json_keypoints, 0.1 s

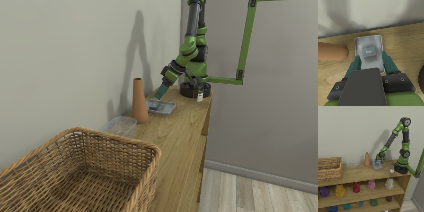R 246 -110 74, 3 -52 -85, -100 -5 -1, 63. Camera 947 148 357, -85 -32 -42, -35 94 -1
{"arm": {"points": [241.9, -47.8, 176.6, 287.2, -108.1, 74.4, 203.8, -112.1, 73.9]}}

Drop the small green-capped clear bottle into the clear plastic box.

{"arm": {"points": [229.1, -0.9, 204.7, 263.5, -67.1, 105.3, 199.1, -69.3, 105.4]}}
